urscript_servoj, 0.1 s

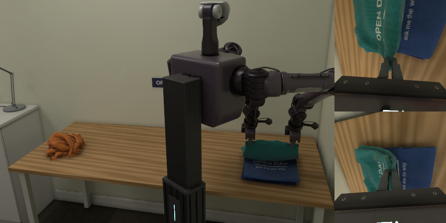R joints 93 46 -125 107 -36 -15 18, 495 -148 181, 31 23 -92, -74 -55 -39, 6. L joints 99 -10 -127 106 -71 -13 -29, 373 19 182, 32 23 -92, -74 -54 -40, 6. Torso joints 853. Base. Camera -950 -983 938, 58 74 -33, 78 -63 -5
servoj([1.6306, 0.8034, -2.1757, 1.8762, -0.6354, -0.2649, 0.3150]) # right
rq_move(242) # right
servoj([1.7287, -0.1758, -2.2213, 1.8465, -1.2316, -0.2344, -0.5042]) # left
rq_move(240) # left
set_torso([0.853])
set_base([0.000, 0.000, 0.0000])

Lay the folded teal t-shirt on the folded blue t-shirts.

servoj([1.5550, 0.8505, -2.1442, 1.8834, -0.6059, -0.3061, 0.2537]) # right
rq_move(246) # right
servoj([1.6842, -0.2188, -2.2408, 1.8152, -1.2301, -0.2556, -0.4789]) # left
rq_move(245) # left
set_torso([0.854])
set_base([0.000, 0.000, -0.0002])
